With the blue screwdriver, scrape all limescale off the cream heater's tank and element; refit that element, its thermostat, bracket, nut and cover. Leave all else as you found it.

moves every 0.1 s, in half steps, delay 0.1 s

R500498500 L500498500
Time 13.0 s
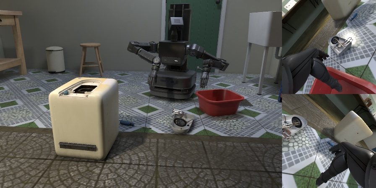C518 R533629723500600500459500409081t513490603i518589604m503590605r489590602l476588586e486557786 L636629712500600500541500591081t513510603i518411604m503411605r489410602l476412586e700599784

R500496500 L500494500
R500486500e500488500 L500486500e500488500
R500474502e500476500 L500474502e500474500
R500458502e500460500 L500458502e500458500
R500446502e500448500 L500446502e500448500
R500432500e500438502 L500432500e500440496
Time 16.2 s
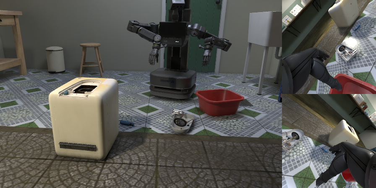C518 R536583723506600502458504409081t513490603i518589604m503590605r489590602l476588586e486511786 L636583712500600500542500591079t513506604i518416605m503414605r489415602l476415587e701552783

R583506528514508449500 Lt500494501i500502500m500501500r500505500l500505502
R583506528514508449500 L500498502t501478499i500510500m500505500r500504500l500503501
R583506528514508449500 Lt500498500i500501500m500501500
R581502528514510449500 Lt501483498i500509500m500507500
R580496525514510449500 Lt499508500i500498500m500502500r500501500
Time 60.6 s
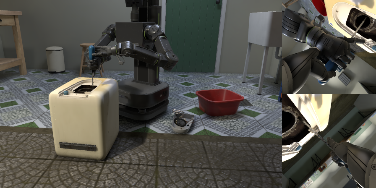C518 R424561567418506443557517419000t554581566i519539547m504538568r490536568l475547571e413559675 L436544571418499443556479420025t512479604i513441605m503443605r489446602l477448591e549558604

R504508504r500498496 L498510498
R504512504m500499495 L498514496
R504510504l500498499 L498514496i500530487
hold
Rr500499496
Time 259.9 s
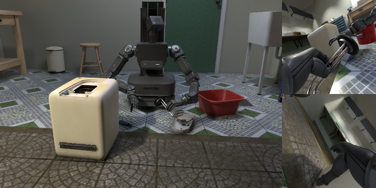C518 R492648626485575435541445427081t513487601i518595600m503598600r489600596l476597578e436617724 L555652634440579513574549545000t515468603i518453605m504458604r490462601l477455591e612612706

R503414506496480548500
R503414508496480548500i500504498 Lm502509496l501501500
R501414510496478548500
R501412512496478548500 Lm501510495
R501414512496478548500 Lm499517490l501502499
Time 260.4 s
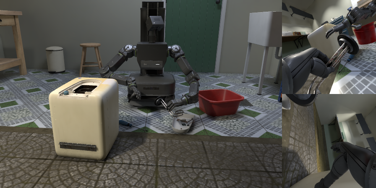C518 R492632628472566430566460436081t513480598i518599598m503600600r489600596l476597578e429604718 L555652634440579513574549545000t516468603i518453605m507457605r490462601l478455592e612612706

R502416514497478546500e475426475
R502418514497476546500 Lm499515491
R502418516497476546500 Lm501511494r500502499l501501500
R500422516497476546500 Lm501510495l501500500
R502424518497476546500
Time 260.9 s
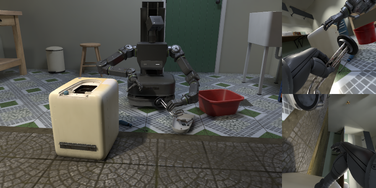C518 R492615630464554424584483449081t513479598i518599598m503600600r489600596l476597578e424591713 L555652634440579513574549545000t516468603i518452605m503458604r490462601l478456591e612612706

R502428518497476544500
R506434521497474544500 Lm501512494r501503499
R506438521497474544500
R508442521497474544500
R510448521497472544500
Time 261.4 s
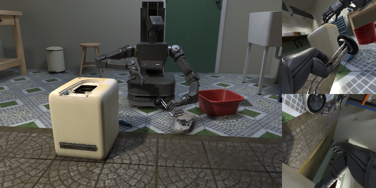C518 R493602633464541416593509464081t513479598i518599598m503600600r489600596l476597578e421579712 L555652634440579513574549545000t515467603i518452605m503458605r490462601l478455591e612612706

R510454521497472544500 Lm502510495
R511460523495472544500
R513466524495472544500 Lm502509496
R515472524495470544500 Lm503507497
R517478524495470542500e503458494
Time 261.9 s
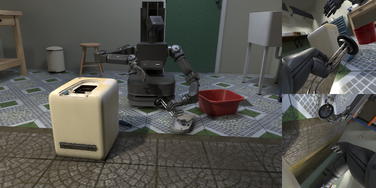C518 R495594637470528409591535481081t513479598i518599598m503600600r489600596l476597578e420569711 L555652634440579513574549545000t515467603i518452605m501458605r490462601l478455591e612612706

R521486525495470542500e502460496 Lm502510495
R523494525495470540500 Lm501514492
R525502525495468542500
R527510527497468540500
R529516528495468540500 Lm501512494
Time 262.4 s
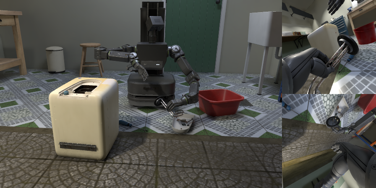C518 R500592642483518403580559497081t513479598i518599598m503600600r489600596l476597578e421562710 L555652634440579513574549545000t515467603i518452605m503458605r490462601l478455592e613612706

R531524528495468540500
R533532528495466540500
R537540530495466540500 Lm501513492
R539548531496464538500
R541556531496464538500
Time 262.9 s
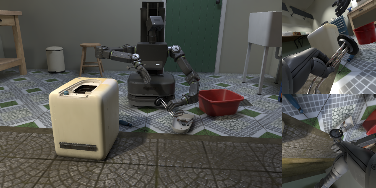C518 R507597647501513401561579511081t513479598i518599598m503600600r489600596l476597578e424559707 L555652634440579513574549545000t515467603i518452605m503458604r490462601l478455592e613612706

R543562531496464538500 Lm501511494r501502499
R545568531496464538500
R545574531494464536500
R546580534494462536500 Lm500514492r500502499
R548586534496462534500 Lm500515491r500501499
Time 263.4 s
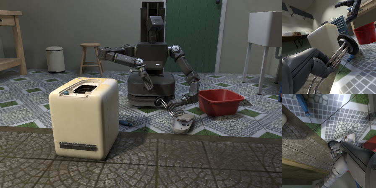C518 R516610653521512403536591519081t513479598i518599598m503600600r489600596l476597578e430561702 L555652634440579513574549545000t515467603i518452605m505457604r491462601l479455592e613612706

R550592536496462534500e557520462
R550596536496460534500e562528465 Lm501513493r500502499
R550600536496460534500e564528465 Lm501511494r500501500
R550602536496460534500
R545590531497466530500
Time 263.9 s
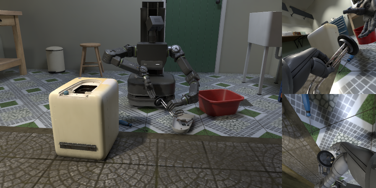C518 R526629660542517411508597522081t513479598i518599598m503600600r489600596l476597578e441566695 L555652633440579513574549545000t515467603i518452605m503457604r490461601l478455592e613612706

R530560522498476520500 Lm501513493r500502499
hold
hold
Lm502511494r501502499
hold
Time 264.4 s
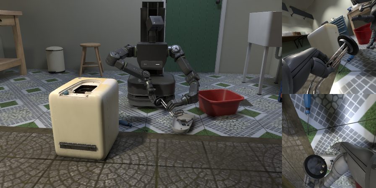C518 R531638663552521417495598521081t513479598i518599598m503600600r489600596l476597578e449570692 L555652634440579513574549545000t515467603i518452605m502458604r490461601l478455592e613612706

Lm502509496
hold
Lm503508496r500501500l500501500
Lm502510495
Lm502512494
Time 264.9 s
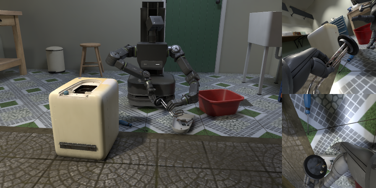C518 R532638663552521417495598521081t513479598i518599598m503600600r489600596l476597578e449570692 L555652634440579513574549545000t515467603i518452605m503457605r490461601l478454592e613612706

Lm501513492r500502499l501502499
R505502489t500504502i500497502m500496502r500496503l500496503 Lm503510495
R519510458499496494500 Lm502511494
R530516433499494490500t500504502i500499500m500499500 Lm501514492
R533518427499494490500t500513505i500495502m500497501 Li498520491m499518489
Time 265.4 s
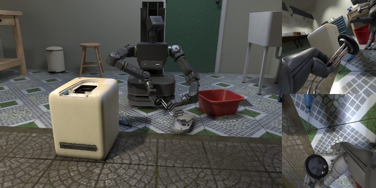C518 R533639660553520417496598521081t513482599i518597600m503597601r490597599l476594581e450570692 L555652634440579513574549545000t515467603i518452605m505457605r490461601l478455592e613612706

R532516435499496492500t500500501i500499501m500499501 Lm501514492
R528510449t500507502i500496502m500497501 Lm502511495
R520506462t500493497i500503499m500500501
Rt500496498i500501500
R507500491t500495498m500501500 Li498521490m503509495
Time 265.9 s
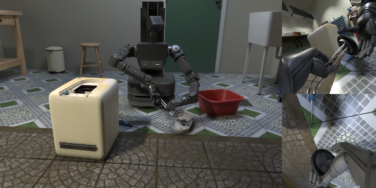C518 R539642649555517418500598520081t513487601i518595601m503595602r490596599l476594581e455572690 L555652633440579513574549545000t515467603i518452605m501458605r490461601l478455591e613612706

hold
hold
Li497519491m501514492
Li497519492m501515491
Rt500504503i500495503m500496503r500495503l500496504
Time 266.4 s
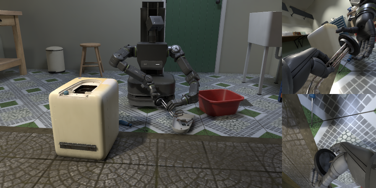C518 R539642648555517418500598520081t513484600i518595601m503596602r490596599l476594581e456572690 L555652634440579513574549545000t515468603i519453605m504457604r490461601l478454592e613612706

Rt500509504i500490504m500490503r500489503l500491506 Li497518492m501513492
Rt500512504i500487504m500488503r500487503l501490506 Li497521490m502512494
Rt500513502i500488502m500488501r500488501l501491505
Rt500508501i500496501m500489500r500490500
Rt500504501i500493502m500498501r500496500l500496502 Li497520491m502511494l500501500
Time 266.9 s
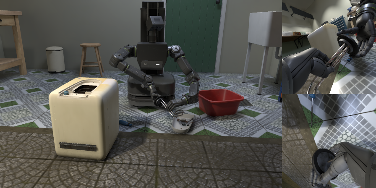C518 R539642648555517418500598520079t512493603i518584605m503585605r490582602l477583588e456572690 L555652633440579513574549545000t515467603i519452605m502457604r490461601l478455591e613612706

Rt501519503i500486503m500495501
Rt502534501i499479502m500492501r500496500
Rt502536500m500491500 L500496502m501515491l501501499
Rt502540501i499475499m500486499l500498501
Rm501485499r501494501l500496502
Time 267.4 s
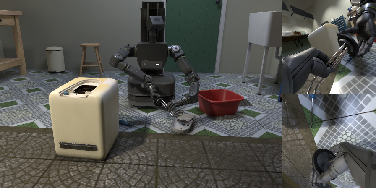C518 R539642648555517418500598520077t513495604i518583605m503584605r489581602l477580590e456572690 L555652633440579513574549546000t516468603i520452606m504458604r490461601l478455591e613612706

Rm501486499 Lm501512493l501500500
Rt502540501i499477500 Lm502511494
hold
Ri499478500m500488500r500497500
L500498502t501472485i498512496m502507497r500501500
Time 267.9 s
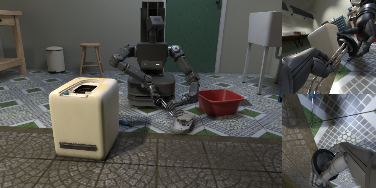C518 R539642648555517418500598520077t513492604i518581605m503582605r489580602l477576591e456572690 L555652634440579513574549546000t516468603i520452606m501458604r490461601l479455591e613612706

Lt500495498i500502499m501502499r500501500
Lt500501500i500499500m501499500r500499500l500499500
Lt500501500i500499500m500498500r500498500l500498500
Ri499477500r501495500 Lt500500499i500498500m500497500r500497500l500497500
L500498500t500500499i500498500m500497500r500496500l500496500
Lt499506499i500493499m500490500r500493500l500491500
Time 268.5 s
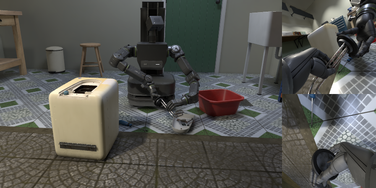C518 R539642648555517418500598520077t513493604i518582605m503583605r489580602l477576591e456572690 L555652634440579513574549546006t516472604i520450606m502456604r490460601l478453591e613612706

Lt498513501i499487499m500486501r500483501l499486501
Lt497520501i499485499m501481501r499480501l500486501
Lt498514501i499488500m501484501r500479501l500488500
Rt499539500i499476500r501494501 Lt499507500l500490500
Li499497500
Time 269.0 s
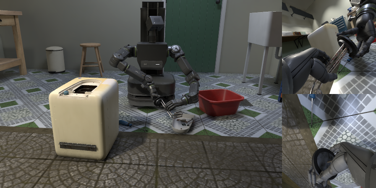C518 R539642648555518418499598521077t514494605i518582605m503583605r489580602l477576591e456572690 L555652634440579513574549545040t513488604i519434605m503437605r489439602l478437592e612612706

Li499499500l499496500
R500498500500500498500
Rt499538500m501486499r501495500 L504492500
L514478498
L531456494
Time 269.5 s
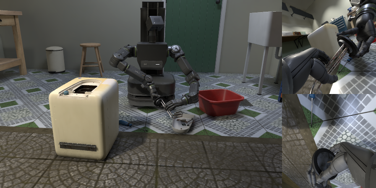C518 R539642648555518418500598521077t513494605i518582605m503583605r489581602l477576591e456572690 L555652634440579513574549545045t513490604i518432605m503432605r490432602l477430592e613612706

L552428490
L560418489
L547436491
hold
hold
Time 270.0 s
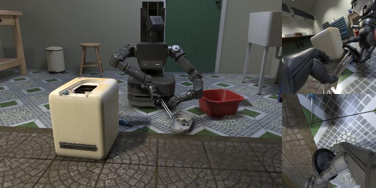C518 R539642648555518419500598521077t513494605i518582605m503583605r489581602l477576591e456572690 L563641632440579513574549546045t513490604i518432605m503432605r490432602l477430592e619608706

hold
L500496500
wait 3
L500496502
hold
hold
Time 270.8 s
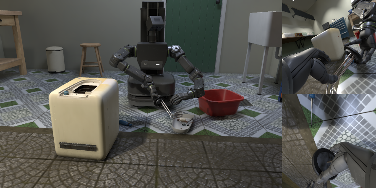C518 R539642648555518419500598521077t513494605i518582605m503583605r489581602l477576591e456572690 L564639632440579513574549545045t513490604i518432605m503432605r490432602l477430592e619607706

hold
hold
hold
Rt501537501i498476500m501486500r501494501
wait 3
R500494500 L498494502
R500486500e500490500 L498488502e502486498
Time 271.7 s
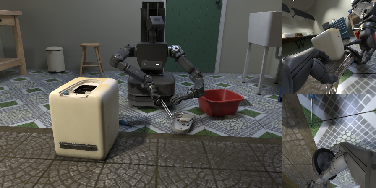C518 R539642648555518419500598521077t513494605i518582605m504583605r490581602l477576591e456572690 L565639632440579513574549545045t513490604i518432605m503432605r490432602l477430592e619607706

R500476500e500478500 L500478500e502474498
R500464502e500466500 L500466500e500462498
R498452502e498456500 L500454500e498454498
R498440502e498446500 L500442500e500448500
R498432500e496440500 L500432502e502444500
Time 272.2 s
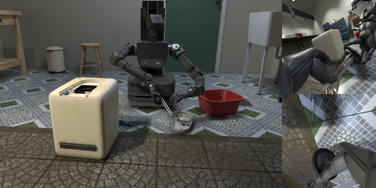C518 R539638648555518419500598521077t513494605i518582605m504583605r490581602l477576591e456567690 L564634632440579513574549545045t513490604i518432605m503432605r490432602l477430592e620602706

R500432500e498438500 L500432502e502442500
R500432500e498440500 L498432502e500440500
R500436500e500442500 L498436500e498440498
R500436500e498442500 L498438500e498442498
R500440500e500446500 L500442500e498444498
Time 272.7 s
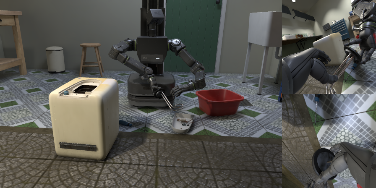C518 R539626648555518419500598521077t513494605i518582605m504583605r490581602l477576591e456555690 L564622632440579513574549545045t513490604i518432605m503432605r490432602l477430592e621591706

R500444502e500448500 L500444502e498446500
R500444502e500450500 L500444502e496446500
R500442502e500446500 L500442502e498444500
R500442500e500446500 L500442502e498444498
R498442500e500446500 L500442502e498444498
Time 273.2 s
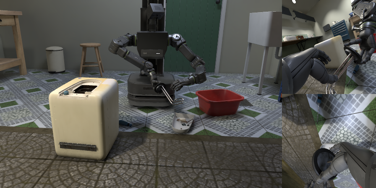C518 R539615648555518419500598521077t513494605i518582605m504583605r490581602l477576591e456544690 L564611632440579513574549545045t513490604i518432605m503432605r490432602l477430592e621580706

R498440500e498446500 L500440500e498444498
R498444502t500536501i498475500m500486500r502495500e498448500 L498444500e496446498
R500444502e500450500 L498446500e496446498
R500444502e500448500 L498444502e496446500
R500440500e500446500 L500442502e498444500
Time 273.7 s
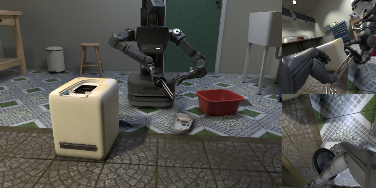C518 R539604648555518418500598521077t513494605i517582605m503583605r490581602l477576591e456534690 L564601632440579513574549545045t513490604i518432605m503432605r490432602l477430592e621569706

R500442500e500446500 L500442502e498444500
R500442500e500448500 L500444502e498444498
R500444502e500448500 L500444502e496444498
R500438502e498444500 L500440502e496442498
R500436502e498442500 L500438502e496440498
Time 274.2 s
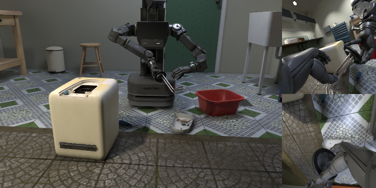C518 R539594648555518419500598521077t513494605i517582605m503583605r490581602l477576591e456523690 L564590632440579513574549545045t513490604i518432605m503432605r490432602l477430592e621559706

R500436502e498440500 L498436502e498440498
R498438500e500444500 L498438502e498442498
R498444500e500446500 L498444500e496444498
R498450500e500454500 L500452500e494446497
R500460502e502462500 L500462502e492454497
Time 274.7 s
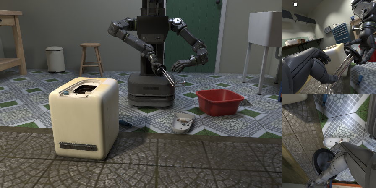C518 R539582648555518419500598521077t513494605i517582605m503583605r490581602l477576591e456512690 L564579632440579513574549545045t513490604i518432605m503432605r490432602l477430592e621547706

R500472502 L500472502e492468497
R500484502
Rt500535501i499475500r500494501
hold
hold
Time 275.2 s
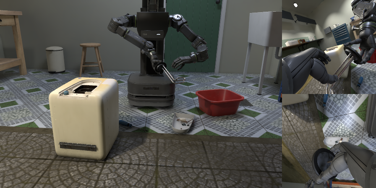C518 R539577648555518419500598521077t513494605i517582605m503583605r490581602l477576591e456507690 L564574632440579513574549545045t513490604i518432605m503432605r490432602l477430592e620541706

R494486483503512490500
R488476466510524483500t499535501r501496500
R483470452515536478500
R482466446517540476500
R482464446517542474500
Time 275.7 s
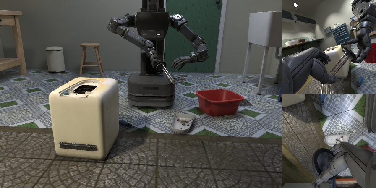C518 R538575644548518414508597525077t513493604i517582605m503583605r489581602l477576591e455506690 L565574632440579513574549545045t513490604i518432605m503432605r490432602l477430592e620541706

R480464445517542472500
R480466447517542472500
R478466449519542472500
R477466451519542472500
R477468453519542472500
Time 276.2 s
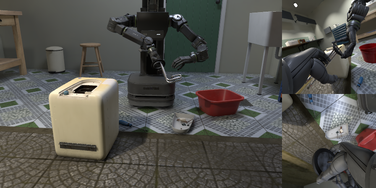C518 R534569633526523406532589531077t513493604i517582605m503583605r489581602l477576591e454506690 L565574632440579513574549545045t513490604i518432605m503432605r490432602l477430592e620541706

R479468455517542472500
R479470457517542472500
R479470459517540472500
R478470461519540472500
R478470463519540472500
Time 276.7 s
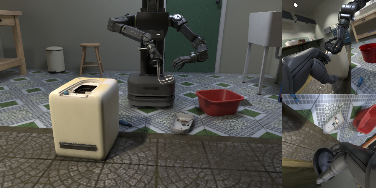C518 R529564624505533406556577530077t513493604i517582605m503583605r489580602l477576591e454505690 L565574632440579513574549545045t513490604i518432605m503432605r490432602l477430592e620541706

R478470465519540472500
R478470467519540472500
R477472469519540472500 L496498502498498498500
R477472473519540472500 L482492500495492487500
R479472475519540472500 L464486496493484475500
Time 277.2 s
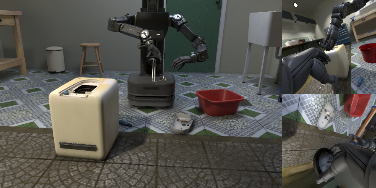C518 R524560617488547412576561522077t513493604i517582605m503583605r490580602l477576591e454505690 L564574632440579513574549546045t513490604i518432605m503432605r490432602l477430592e620541707

R478474477519538472500 L450480494488478466500
R478474479520538470500r501495501 L444476494486474462500
R478474481520538470500 L440476495484474460500
R478478483521540472500t503529495i500483498m500490499r500496500l500498500 L440476495484472460500
R478478483521540472500t501493498i501501500m500493500r499489499l500493501 L438476495482474462500
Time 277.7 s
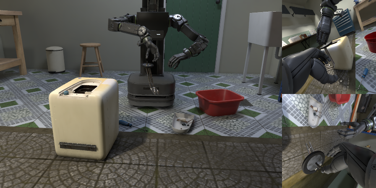C518 R520555613477562425590543507031t512522606i516560605m504571605r490576603l477576591e454505690 L557571630457590501577536553045t513490604i518432605m503432605r490432602l477430592e625538707

R480478486522538470500t500485499i501508501m500497500r499491499l500494500 L438476493482474462500
R483480490517532474500t499476500i501515501m500505500r499499499l500501500 L446478494486478468500e484468468
R489486495512522483500t500481500i501516500m500510500r500509500l500507499 L464484496490484479500
Ri500511500m500509500r500509500
Rl500504499
